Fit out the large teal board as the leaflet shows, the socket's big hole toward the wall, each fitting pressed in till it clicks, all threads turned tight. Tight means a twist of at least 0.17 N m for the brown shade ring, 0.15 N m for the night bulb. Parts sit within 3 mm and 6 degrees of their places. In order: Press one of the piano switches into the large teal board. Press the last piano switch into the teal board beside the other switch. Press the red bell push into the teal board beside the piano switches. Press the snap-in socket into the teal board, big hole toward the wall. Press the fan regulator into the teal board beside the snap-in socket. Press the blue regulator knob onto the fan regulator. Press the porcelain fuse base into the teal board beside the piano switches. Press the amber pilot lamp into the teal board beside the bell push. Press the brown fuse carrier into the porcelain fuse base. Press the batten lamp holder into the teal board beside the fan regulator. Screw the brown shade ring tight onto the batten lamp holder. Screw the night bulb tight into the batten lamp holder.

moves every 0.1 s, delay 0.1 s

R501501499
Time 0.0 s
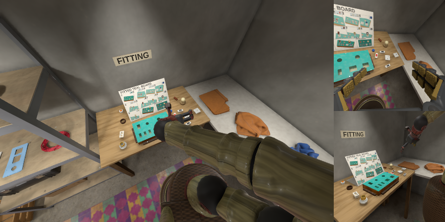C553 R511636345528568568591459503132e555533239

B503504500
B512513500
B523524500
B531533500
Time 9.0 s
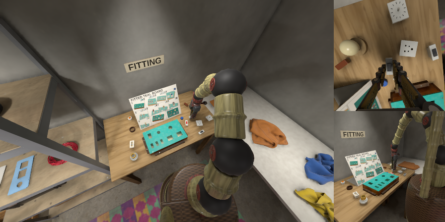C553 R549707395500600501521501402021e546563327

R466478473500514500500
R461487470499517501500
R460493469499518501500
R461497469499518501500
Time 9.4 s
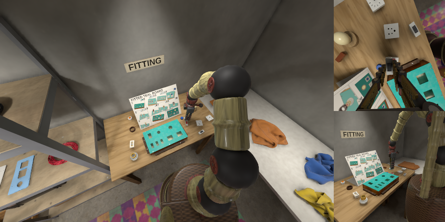C553 R534698384501600501499501400021e539553316

R462499470500518501500
R463501471499518501500
R464501472499518501500
R465501472499518501500
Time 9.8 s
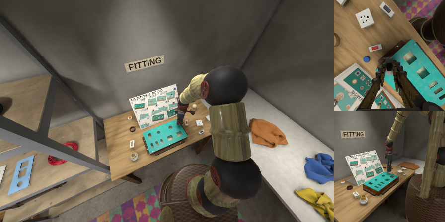C553 R518698371501600501472501404021e531549308

R466501472500518501500
R465501472500518501500
R465501472499518500500
R465501471499518500500
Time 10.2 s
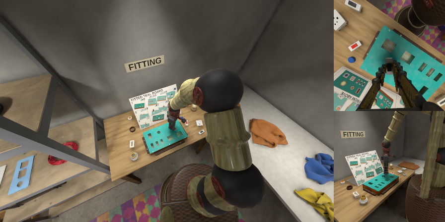C553 R503698359501600501448501415021e524546302

R464501471500518501500
R462501470500518501500
R461501469499518501500
R460501469499517501500
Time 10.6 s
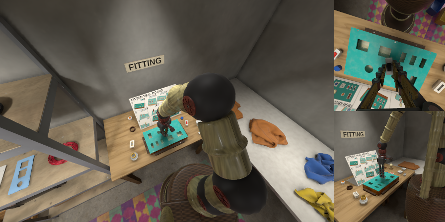C553 R487698346502600501427502432021e517545295

R459500468500517502500
R460501468500515502500
R464501471499512501500
R473505478499509501500
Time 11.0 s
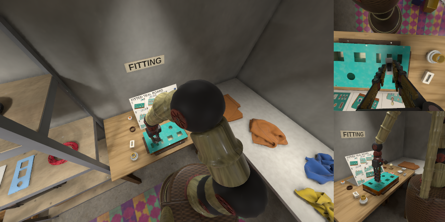C553 R470698333501600501413501451021e510544289

R483509486499505501500
R492510492499502501500
R497506497
hold
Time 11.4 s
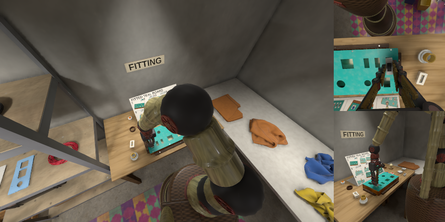C553 R464701328501600500410501457021e505546288

hold
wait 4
R502500500
hold
hold
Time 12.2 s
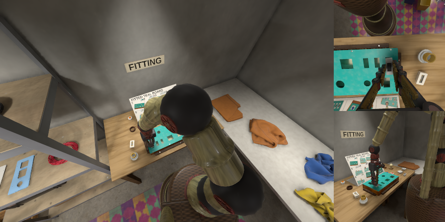C553 R464701328500600500410500457021e504546288

hold
R502501498
R503502498
R504502497
R504502497
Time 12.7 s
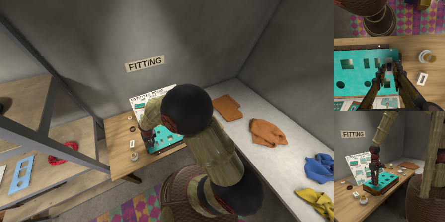C553 R464701328500600500410500457021e504546288

R504503498
R503504499
R501505499
R501506499
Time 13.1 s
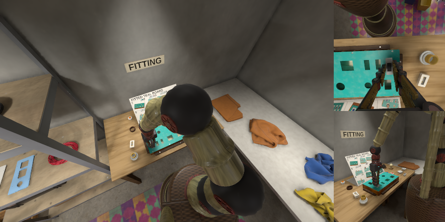C553 R465703327500600500410500457021e504546288

R501506499
R501506499
R501506499
R501505499
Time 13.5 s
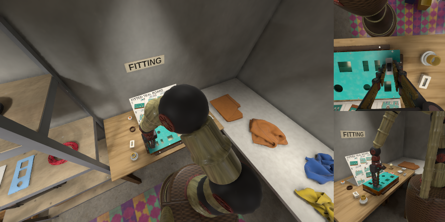C553 R465705327500600500410500457021e503548289

R501505499
R501506499
R501506499
R501508499
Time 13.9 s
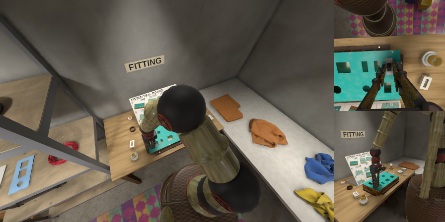C553 R465706327500600500410500457021e502549291

R501511499
R501513499
R501501500
R501501499
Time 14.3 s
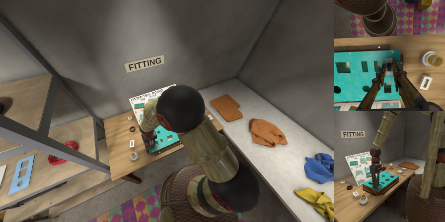C553 R465707328500600500410500457021e501549291

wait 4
R502501499500500500515
R502501498
hold
hold
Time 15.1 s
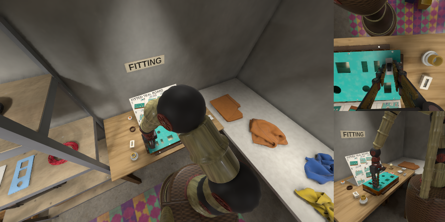C553 R465707327500600501410500457021e502549290

hold
hold
hold
hold
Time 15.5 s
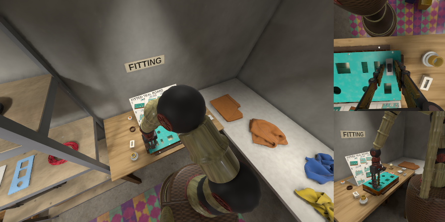C553 R465707327500600500410500457036e502549290

hold
R501494500
R501485500
R506481500501501501500
